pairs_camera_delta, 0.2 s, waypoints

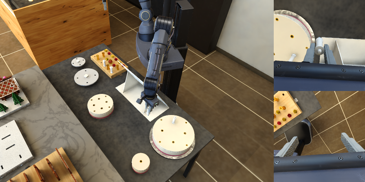R -277 -738 1778, 0 66 75, -23 -73 65, 110. L 74 108 1275, -1 66 75, -61 -60 52, 22. Base. Camera 1235, 0 -66 -75

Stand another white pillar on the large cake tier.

R: position x=+0 y=+0 z=+0 rotation rx=+0.0 ry=-0.1 rz=+0.1 | L: position x=+41 y=+36 z=-16 rotation rx=-0.2 ry=+0.0 rz=+0.0 grip=-22 | base forward=+0 left=+0 turn_left=+0.0
